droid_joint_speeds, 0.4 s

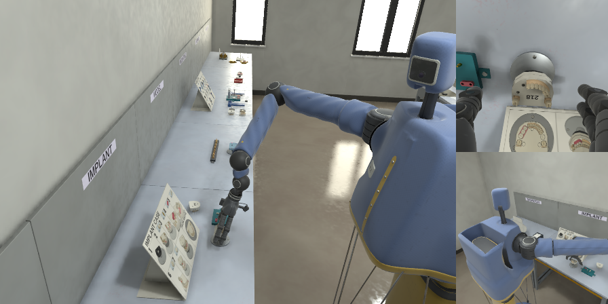R joints 91 52 -122 118 -50 -30 56, 682 -291 74, 32 3 -95, -4 100 2, 151, tips 0 -90 178, 15 82 180, -15 85 179. Torso joints 830. Base. Camera 607 1045 1139, 3 -89 -45, -100 -6 4

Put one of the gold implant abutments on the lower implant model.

[0.01, 0.00, 0.00, 0.01, -0.01, 0.00, 0.01, 0.07, 0.000, 0.025, -0.001, 0.000, -0.018, -0.002, 0.000, -0.020, -0.001, 0.000, 0.000, 0.000, 0.000]
